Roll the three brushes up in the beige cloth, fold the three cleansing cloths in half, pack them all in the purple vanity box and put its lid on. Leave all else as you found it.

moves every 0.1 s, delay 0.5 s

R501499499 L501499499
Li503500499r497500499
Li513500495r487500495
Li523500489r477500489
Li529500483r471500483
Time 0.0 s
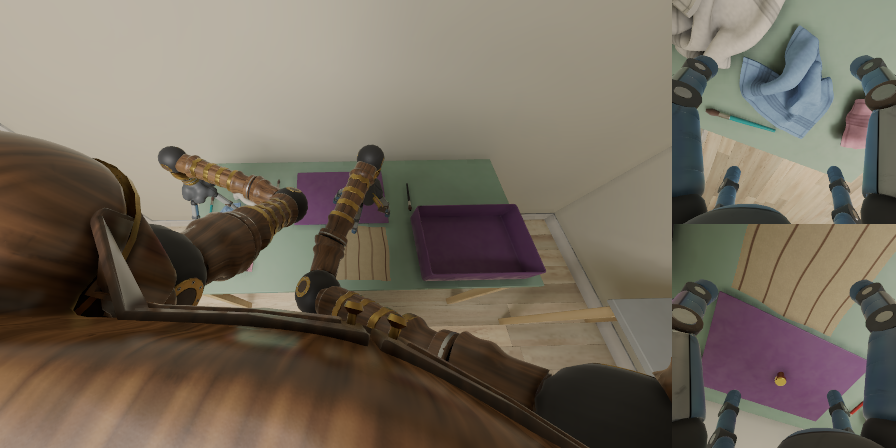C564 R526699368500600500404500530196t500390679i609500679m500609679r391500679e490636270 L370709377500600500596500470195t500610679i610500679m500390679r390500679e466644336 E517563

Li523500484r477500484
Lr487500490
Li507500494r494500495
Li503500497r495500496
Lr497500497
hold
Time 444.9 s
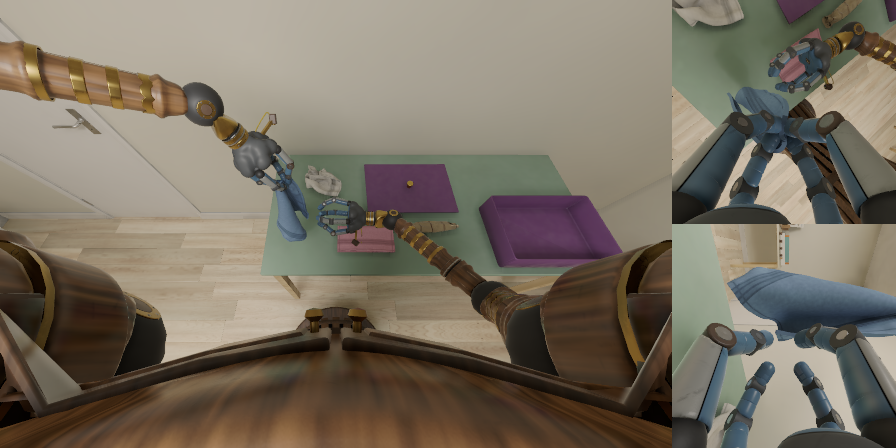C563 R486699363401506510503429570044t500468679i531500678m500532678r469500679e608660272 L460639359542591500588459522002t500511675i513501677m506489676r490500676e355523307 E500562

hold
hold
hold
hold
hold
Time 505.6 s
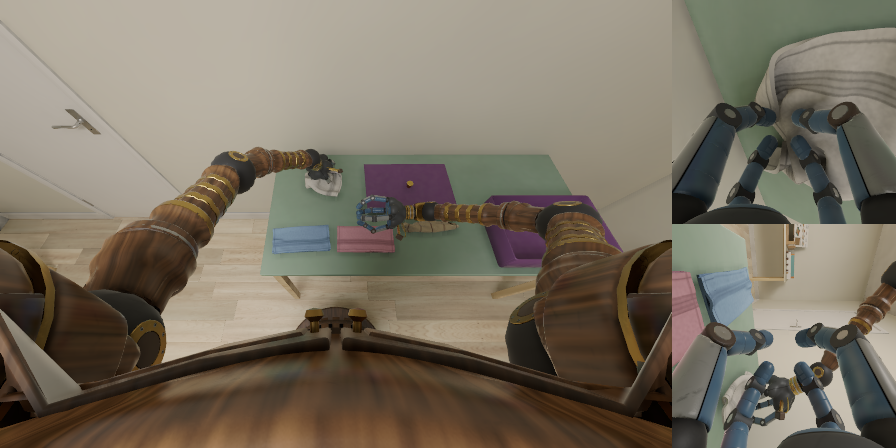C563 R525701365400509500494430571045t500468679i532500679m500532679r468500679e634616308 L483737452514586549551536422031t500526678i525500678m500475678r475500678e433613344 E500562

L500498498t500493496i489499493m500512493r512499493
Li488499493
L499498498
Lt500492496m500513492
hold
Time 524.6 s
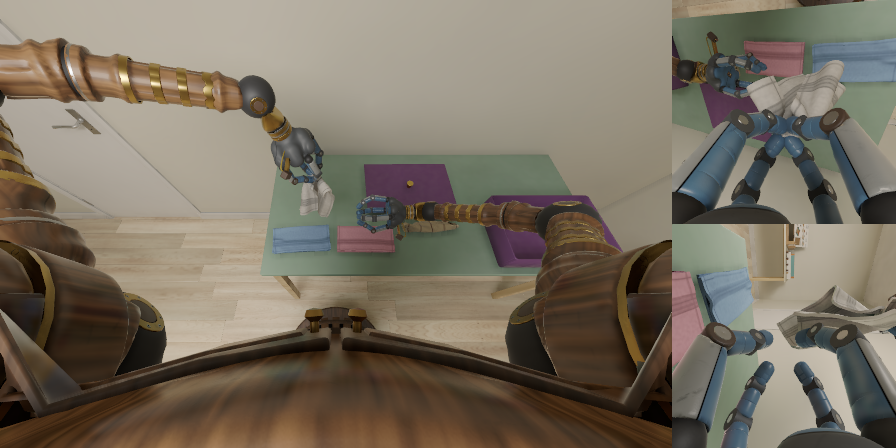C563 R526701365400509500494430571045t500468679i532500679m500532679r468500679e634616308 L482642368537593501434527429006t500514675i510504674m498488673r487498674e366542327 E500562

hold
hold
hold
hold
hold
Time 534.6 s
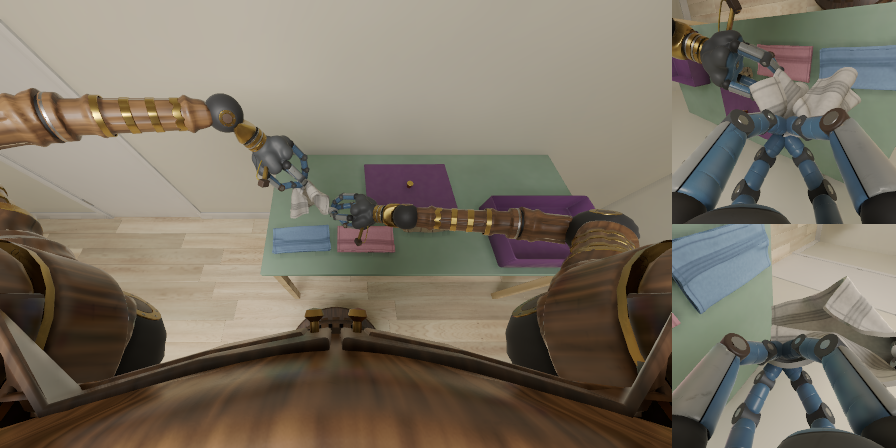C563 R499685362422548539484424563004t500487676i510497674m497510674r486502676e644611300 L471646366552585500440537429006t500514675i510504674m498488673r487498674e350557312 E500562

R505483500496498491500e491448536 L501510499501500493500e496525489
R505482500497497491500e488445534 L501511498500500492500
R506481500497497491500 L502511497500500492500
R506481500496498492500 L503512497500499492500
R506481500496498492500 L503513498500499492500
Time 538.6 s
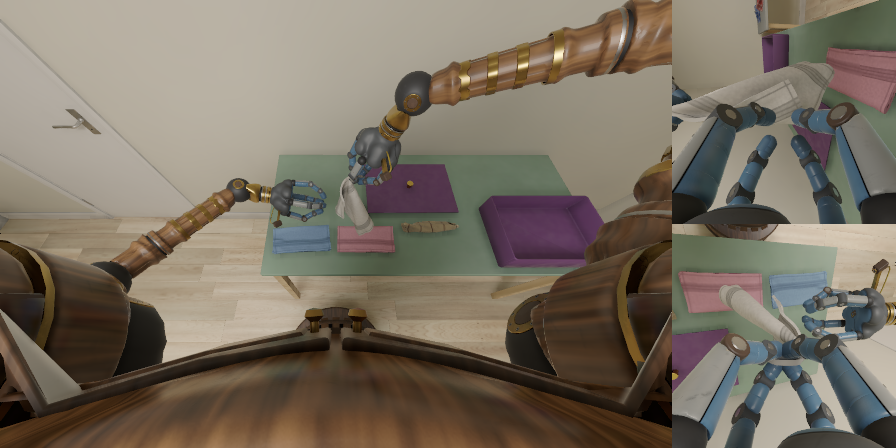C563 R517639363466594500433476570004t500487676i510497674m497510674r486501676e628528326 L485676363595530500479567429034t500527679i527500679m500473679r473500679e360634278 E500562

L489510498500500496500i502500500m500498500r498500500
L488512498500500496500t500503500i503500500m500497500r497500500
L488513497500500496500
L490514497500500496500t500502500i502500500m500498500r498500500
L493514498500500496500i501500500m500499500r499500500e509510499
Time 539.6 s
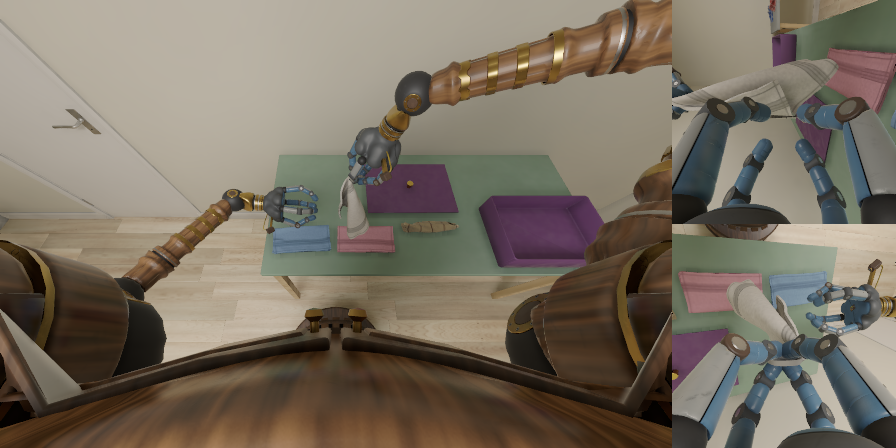C563 R517639363466594500433476570004t500487676i510497674m497510674r486501676e628528326 L477684363598519501487569429052t500536679i536500679m500464679r464500679e366643270 E500562

L500517499501500497500t500498500i498500500m500502500r502500500
L500513498500500498500t500498499i497500499m500503499r503500499e509505507
L500508498500500498500t500495498i493500497m500507497r507500497
L500504499t500500501i500500501m500499500r500500501
Lt500501501i502500501
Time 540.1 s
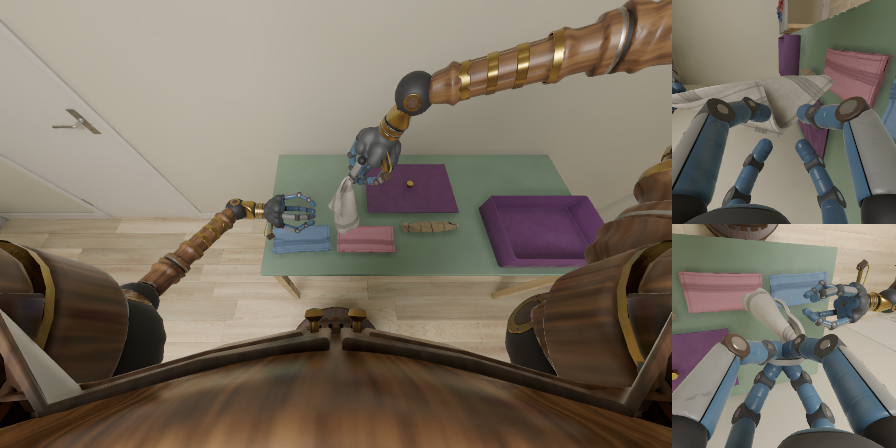C563 R517638363466594500433476570004t500487676i510497674m497510674r486501676e628528326 L475694362599512501492570429050t500535679i535500679m500465679r465500679e372649269 E500562

hold
hold
hold
hold
hold
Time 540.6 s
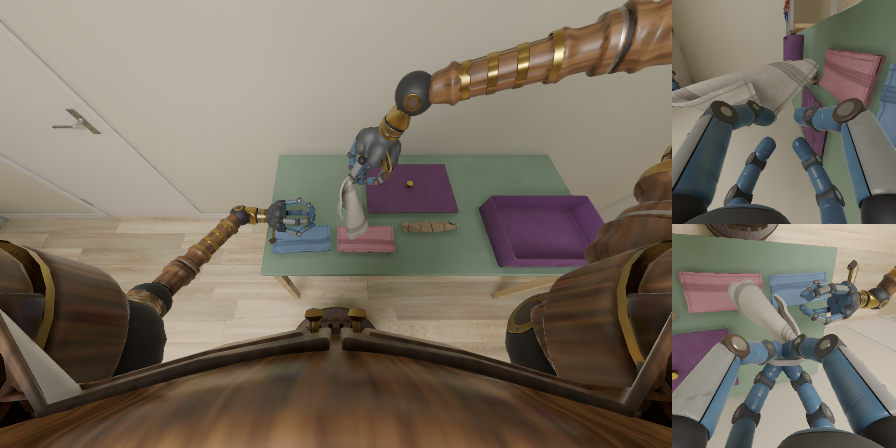C563 R517638363466594500433476570004t500487676i510497674m497510674r486501676e628528326 L475700362600507501496571429039t500530677i529500677m500471677r471500677e377652270 E500562

hold
R501499498
hold
hold
hold
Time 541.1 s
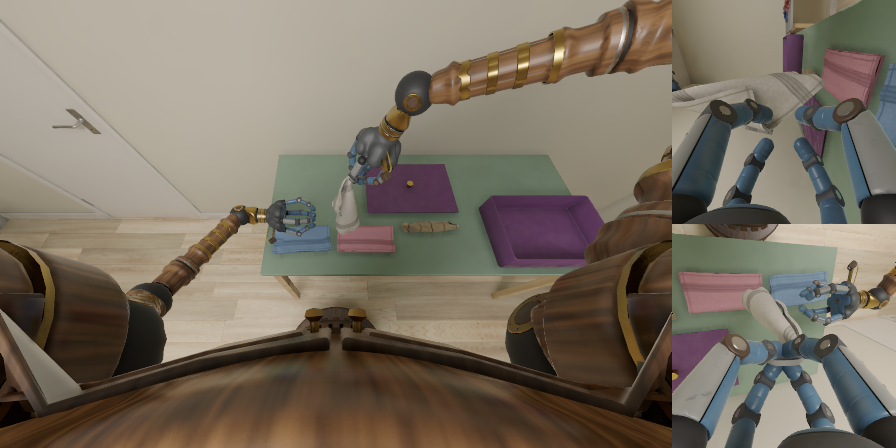C563 R517638363466594500433476570004t500487676i510497674m497510674r486501676e628528326 L475700362600507501496571429046t500533679i532500679m500467678r468500679e377652270 E500562

hold
hold
hold
hold
hold
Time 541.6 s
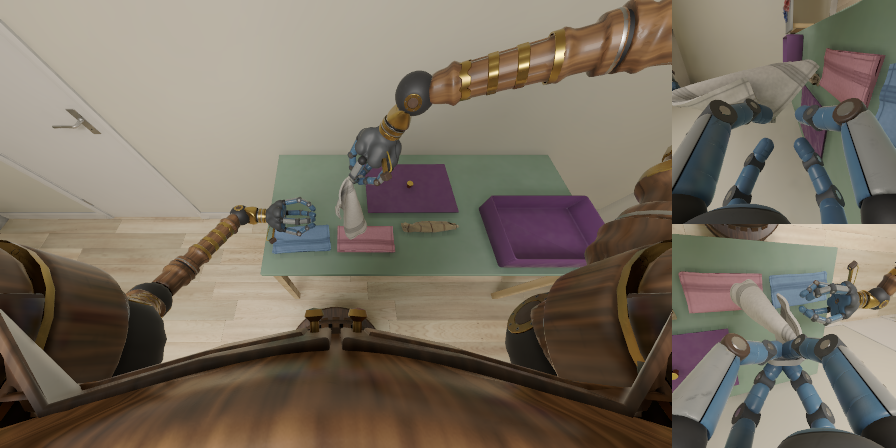C563 R517638363466594500433476570004t500487676i510497674m497510674r486501676e628528326 L475700362600507501496571429046t500533679i532500679m500467678r468500679e377652270 E500562

hold
hold
hold
hold
hold
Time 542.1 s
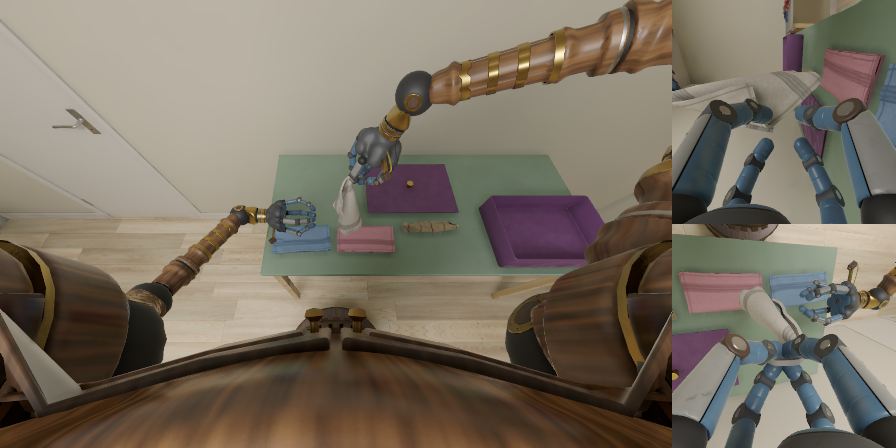C563 R517638363466594500433476570004t500487676i510497674m497510674r486501676e628528326 L475700362600507501496571429046t500533679i532500679m500467678r468500679e377652270 E500562

hold
hold
hold
hold
hold
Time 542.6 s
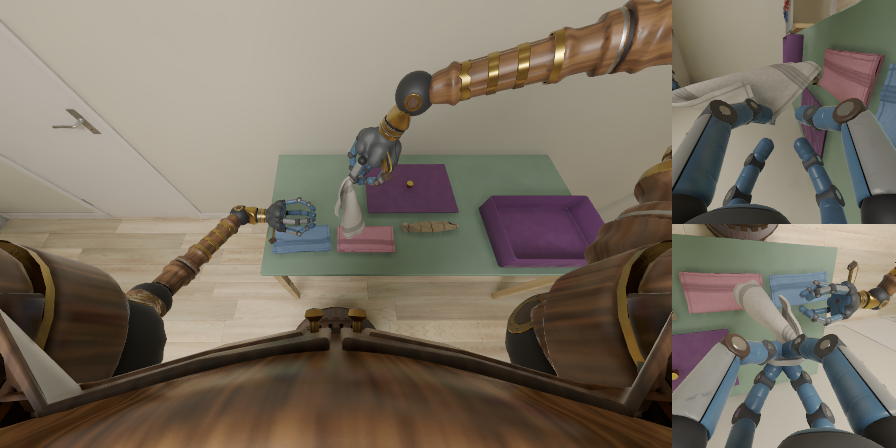C563 R517638363466594500433476570004t500487676i510497674m497510674r486502676e628528326 L475700362600507501496571429046t500533679i532500679m500467678r468500679e377652270 E500562

hold
hold
hold
hold
hold
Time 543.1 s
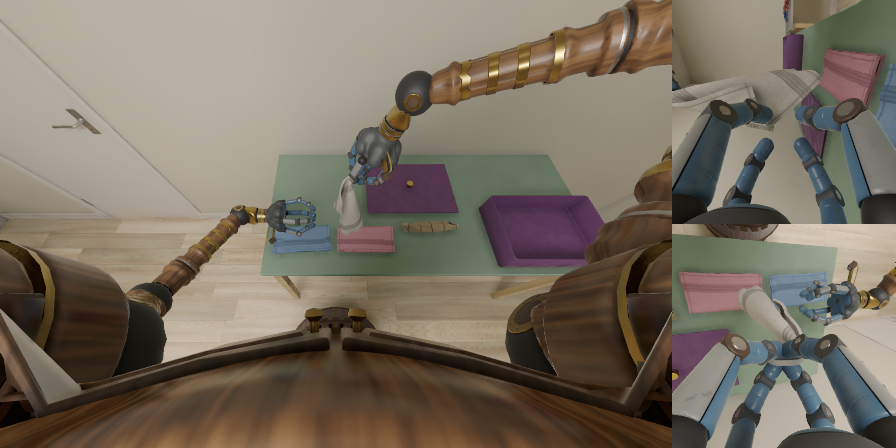C563 R517638363466594500433476570004t500487676i510497674m497510674r486502676e628528326 L475700362600507501496571429046t500533679i532500679m500467678r468500679e377652270 E500562

hold
hold
hold
hold
hold
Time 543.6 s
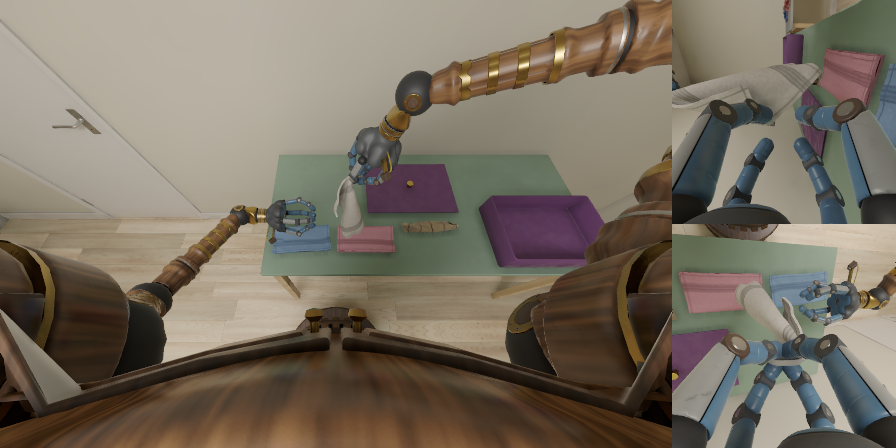C563 R517638363466594500433476570004t500487676i510497674m497510674r486502676e628528326 L475700362600507501496571429046t500533679i532500679m500467678r468500679e377652270 E500562

hold
hold
hold
R500499499499503500500 L501499499
R500499499498507500500e504510501
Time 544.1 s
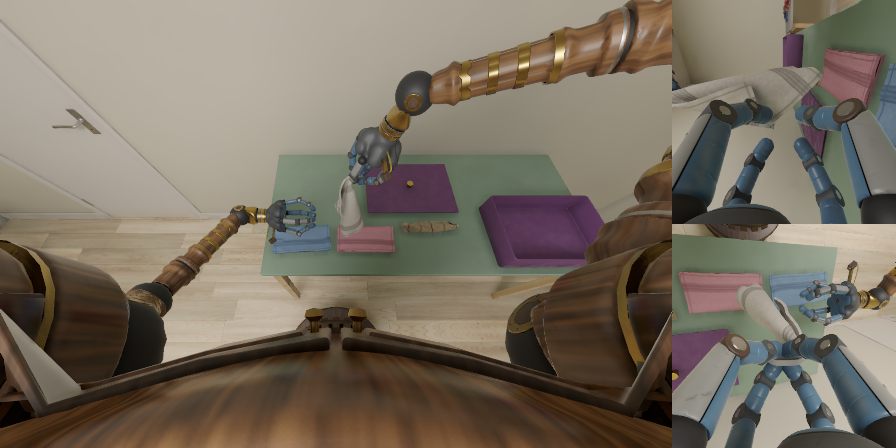C563 R517638363466594500433476570004t500487676i510497674m497510674r486502676e628528326 L475700362600507501496571429046t500533679i532500679m500467678r468500679e377652270 E500562

R501500498497509500500e507517501 L502498499
R501500498496509500500 L503498500
R500499498496510500500 L503498500
R500499498496511500500 L503498500500499499500r501500499
R500499498496512500500 L504497499m500501500r500500499
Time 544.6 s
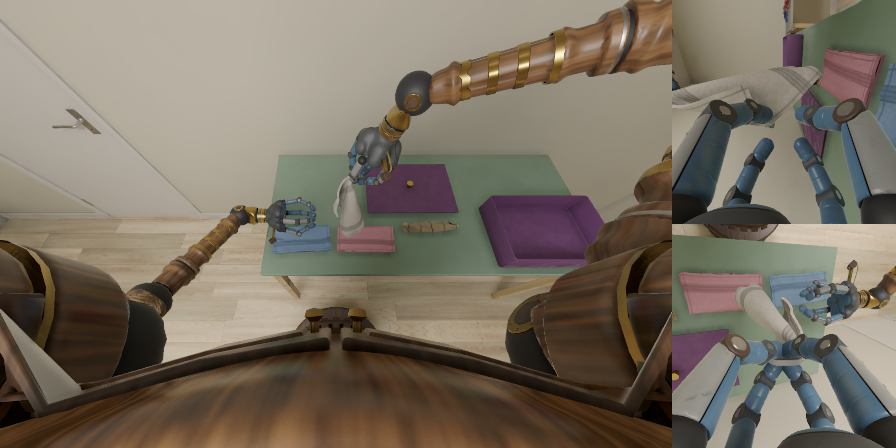C563 R517638363466594500434476571004t500487676i510497674m497510674r486502676e628528326 L475700362600507501496571429046t500533679i532500679m500467678r468500679e377652270 E500562

R500499498496512500500 L504497499500499500500r500499500
R500499497496513500500 L505497500r499500500
R501499497495514500500e496495501 L505497500
R501499497495514500500 L506497500
R500499498495514500500e502507501 L506497500500499500500
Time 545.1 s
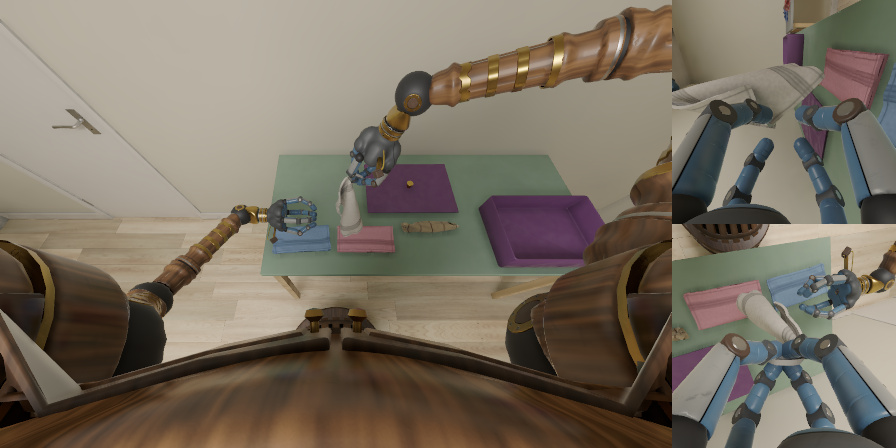C563 R517638362466594500449482584004t500487676i510497674m497510674r487502676e630531326 L476699363600506501496571429046t500533679i532500679m500467678r468500679e378653270 E500562

R500500497495514500500e506516501 L506496500
R501500497495515500500 L506496501500499500500m500499500
R501499497495515500500 L507496501t500497499i496500499m500504499r504500499
R500499497494515500500 L507496500t500499500i499500500m500500501r501500500
R500499497494516500500 L506497500500499499500t500498499i496500499m500503499r503500499
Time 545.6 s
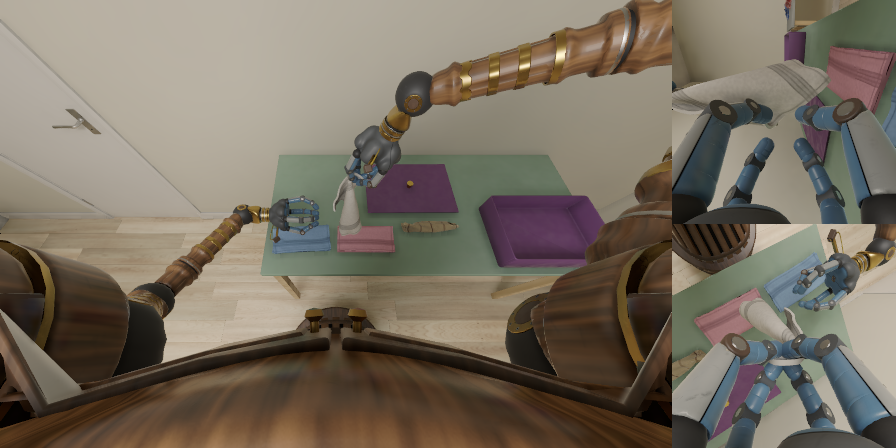C563 R517638362466594500472490595004t500487676i510497674m498511674r487502676e628528325 L479698363600506502497571429045t500533679i532500679m500468678r468500678e379653270 E500562

R500499497495516500500 L506497500t500501501i501500501m500499501r499500501e502500502
R500499497495515500500 L506497500500499500500e501499503
R500499497495515500500e502506501 L506496500e502500503
R500500498495515501500e506516501 L506496500500499500500e503501502
R501500498495514501500 L506497501t500499500e502501502
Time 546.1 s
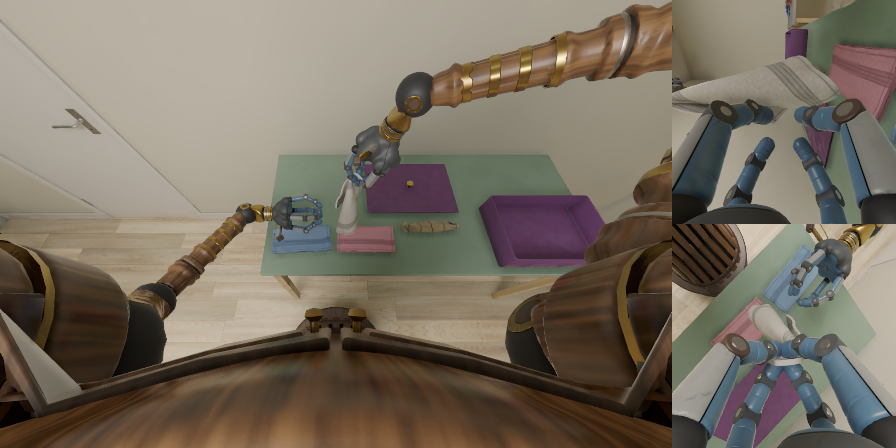C563 R517638361466594500500500600005t500487676i510496674m498511674r487502676e630530325 L482696364600506503498570429042t500531678i531500678m500470678r469500678e379654270 E500562

R501499497495514500500 L506497500501499500500e503501503
R500499497495514500500 L506497500e503501502
R500499497495513500500 L505497500500499500500e503501502
R500499497495513500500 L504497500e502501502
R500499498496512500500 L504497499e502500502
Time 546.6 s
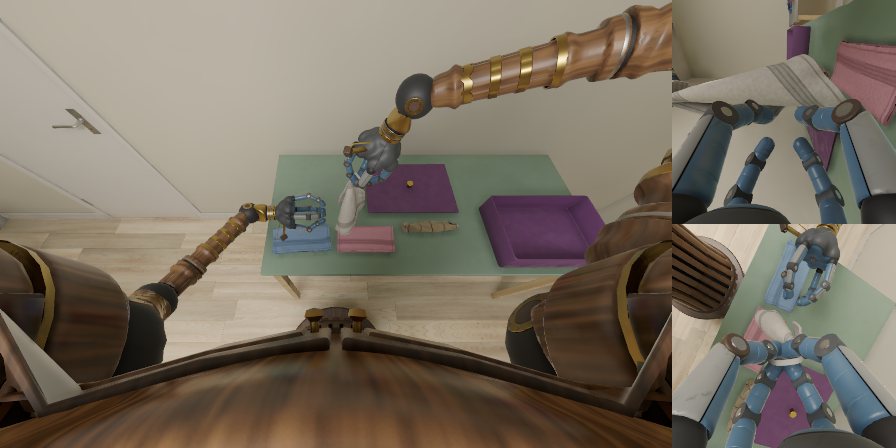C563 R517638360466594500529510595005t500487676i510496674m498511674r487502676e630531325 L485695365600506505499570429044t500532679i531500679m500469679r468500679e380654270 E500562

R500499498496511500500 L504498499500499499500e502500502
R500500498496510500500e500503502 L503498499e502501502
R500500498497509500500e502511502 L502498499i499500500m500501500r501500500
R500499498497508500500
R501499498497507500500 L501499499
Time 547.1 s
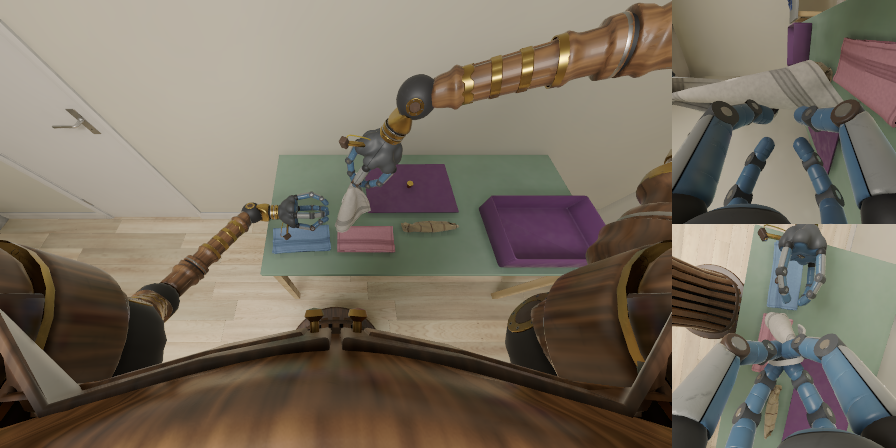C563 R517638360466594500552519583005t500487676i510496674m499511674r488502676e630528325 L488694366600506506500571429043t500531679i531500679m500469679r468500679e381655270 E500562

R501499499499505500500
hold
hold
hold
hold
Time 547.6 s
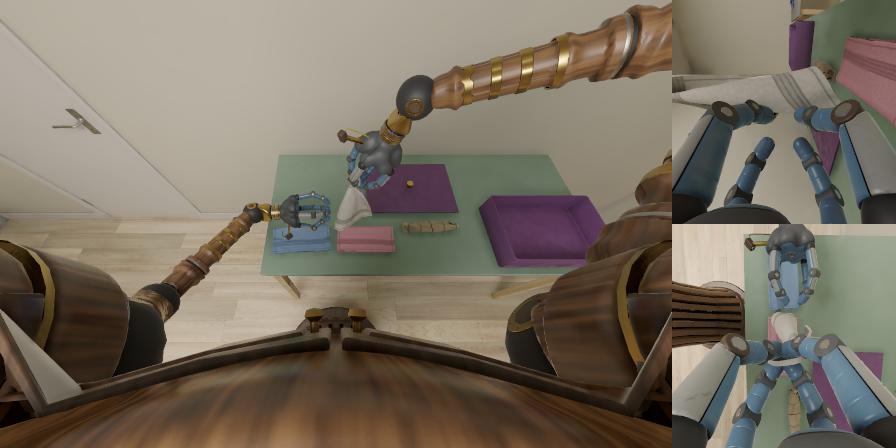C563 R517638359466594500567525570005t500487676i510496674m499511674r488502676e630529325 L490693366600505507502570429042t500531679i531500679m500469679r469500679e381655270 E500562

hold
hold
hold
hold
hold
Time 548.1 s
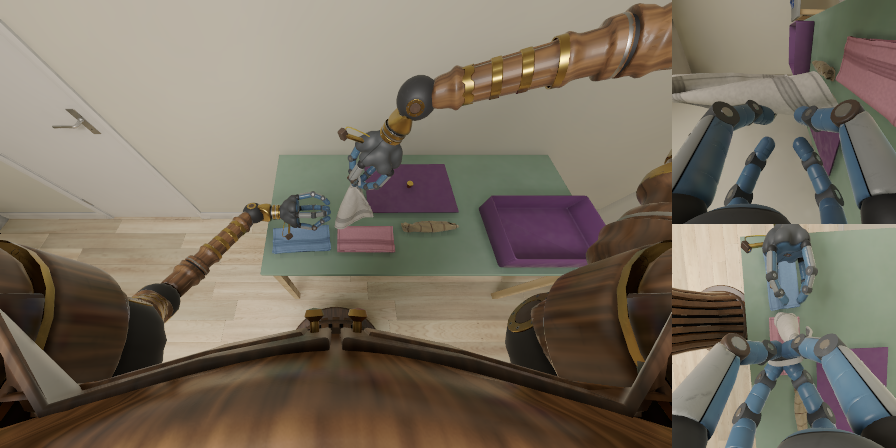C563 R517638359466594500570525567005t500487676i510496674m499511674r488502676e630529325 L490693366600505507502570429042t500531679i530500679m500469679r469500679e381655270 E500562

hold
hold
hold
hold
hold
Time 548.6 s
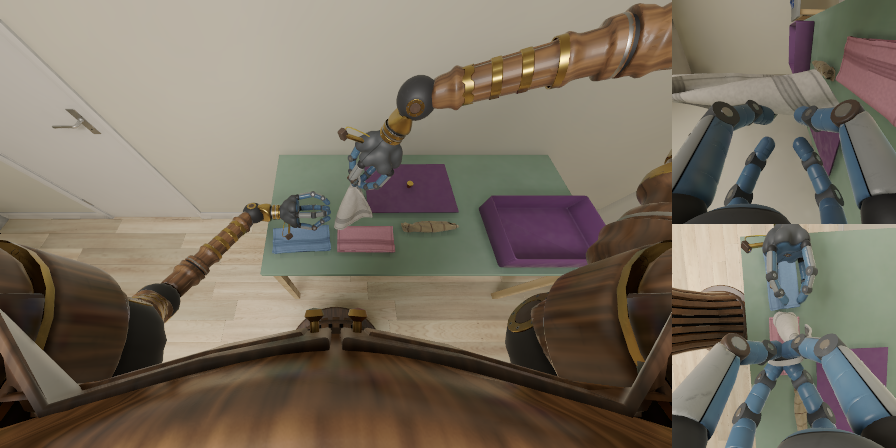C563 R517638359466594500570525567005t500487676i510496674m499511674r488502676e630529325 L490693366600505507502570429042t500531679i530500679m500469679r469500679e381655270 E500562

hold
hold
hold
hold
hold
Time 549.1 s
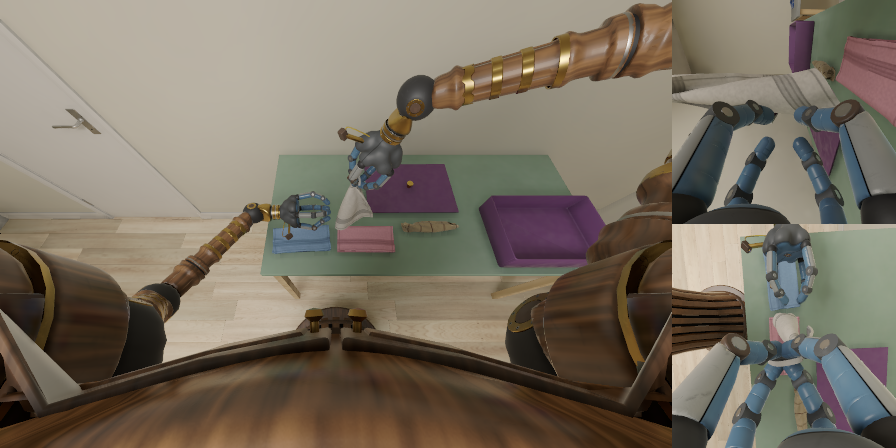C563 R517638359466594500570525567005t500487676i510496674m499511674r487502676e630529325 L490693366600505507502570429042t500531679i530500679m500469679r469500679e381655270 E500562

hold
hold
hold
hold
hold
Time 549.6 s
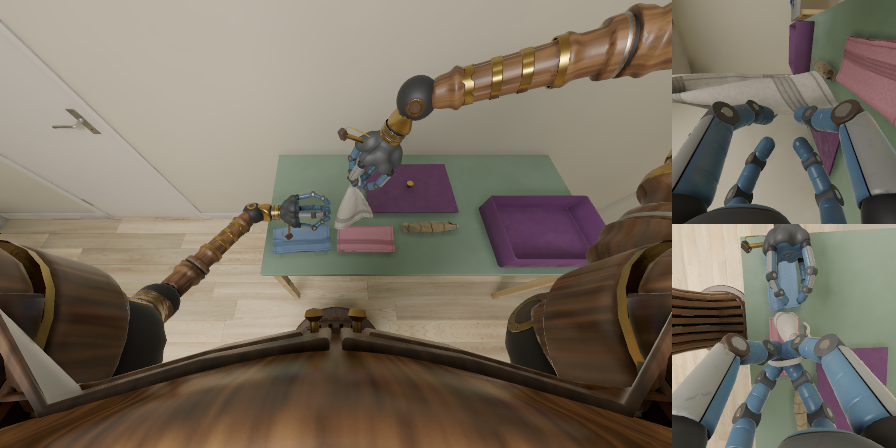C563 R517638359466594500570525567005t500487676i510496674m499511674r487502676e630529325 L490693366600505507502570429042t500531679i530500679m500469679r469500679e381655270 E500562

hold
hold
hold
hold
hold
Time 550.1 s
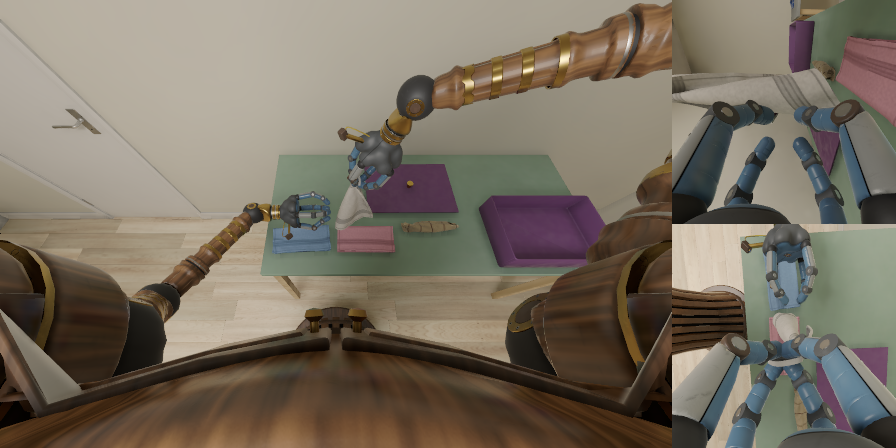C563 R517638359466594500570525567005t500487676i510496674m499511674r487502676e630529325 L490693366600505507502570429042t500531679i530500679m500469679r469500679e381655270 E500562

hold
hold
hold
hold
hold
hold
